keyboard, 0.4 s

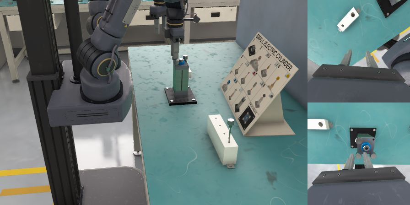R 82 489 1314, 0 100 0, 21 0 -98, 27. L 27 457 1556, 0 100 0, -62 0 -78, 43. Base. Camera 680, -1 48 88, 100 1 0

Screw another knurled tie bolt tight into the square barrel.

R> q1 x19
